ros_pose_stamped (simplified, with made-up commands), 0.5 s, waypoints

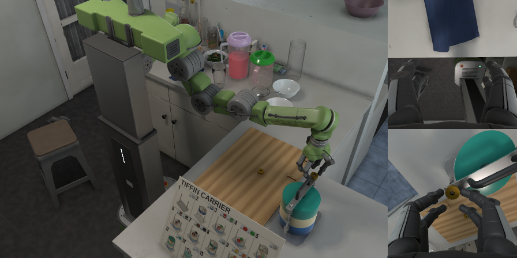R 138 -764 206, 0 0 -100, -89 45 -1, 30, tips 19 -23 147, 18 23 147, -18 21 146, -18 -21 146. L 459 263 151, 0 0 -100, 0 -100 0, 126, tips 18 74 147, 18 -74 147, -18 -74 147, -18 74 147. Base. Camera -818 -1088 1253, 54 52 -66, 66 -75 -5
right_pose: {position: {x: 0.1379, y: -0.7638, z: 0.2060}, orientation: {x: -0.524, y: 0.851, z: -0.003, w: 0.001}}
right_gripper: {position: 0.0297}
right_thumb: {thumb_x: 0.0187, thumb_y: -0.0230, thumb_z: 0.1468}
right_index: {index_x: 0.0184, index_y: 0.0227, index_z: 0.1470}
right_middle: {middle_x: -0.0184, middle_y: 0.0211, middle_z: 0.1462}
right_ring: {ring_x: -0.0184, ring_y: -0.0207, ring_z: 0.1464}
left_pose: {position: {x: 0.4592, y: 0.2632, z: 0.1511}, orientation: {x: -1.000, y: 0.000, z: 0.000, w: 0.001}}
left_gripper: {position: 0.1261}
left_thumb: {thumb_x: 0.0184, thumb_y: 0.0740, thumb_z: 0.1466}
left_index: {index_x: 0.0184, index_y: -0.0741, index_z: 0.1465}
left_middle: {middle_x: -0.0184, middle_y: -0.0741, middle_z: 0.1465}
left_ring: {ring_x: -0.0184, ring_y: 0.0741, ring_z: 0.1465}
base: {forward: 0.0000, left: 0.0000, turn_left: 0.000}

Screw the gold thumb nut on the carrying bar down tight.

right_pose: {position: {x: 0.1375, y: -0.7645, z: 0.2062}, orientation: {x: -0.531, y: 0.848, z: -0.002, w: 0.001}}
right_gripper: {position: 0.0206}
right_thumb: {thumb_x: 0.0187, thumb_y: -0.0180, thumb_z: 0.1468}
right_index: {index_x: 0.0184, index_y: 0.0167, index_z: 0.1470}
right_middle: {middle_x: -0.0184, middle_y: 0.0171, middle_z: 0.1465}
right_ring: {ring_x: -0.0184, ring_y: -0.0172, ring_z: 0.1467}
left_pose: {position: {x: 0.4593, y: 0.2632, z: 0.1511}, orientation: {x: -1.000, y: 0.000, z: -0.001, w: 0.001}}
base: {forward: 0.0000, left: -0.0003, turn_left: 0.000}
